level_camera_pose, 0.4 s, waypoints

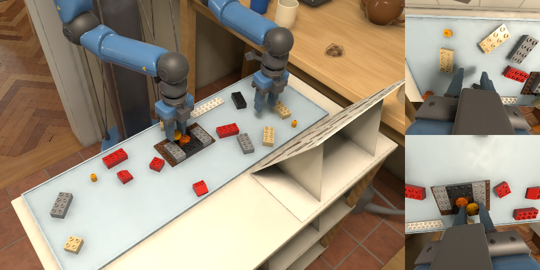R -57 730 674, -1 100 -1, -73 -1 -68, 30. L 212 735 802, -1 100 0, -87 -1 -50, 41. Base. Camera 804, 2 74 67, 100 -3 0
R486683419499600499427499432030 L553684450499600500413499450041 B500500500

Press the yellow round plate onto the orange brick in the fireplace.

R492685421500600500422500437025 L568687458500600500411500454041
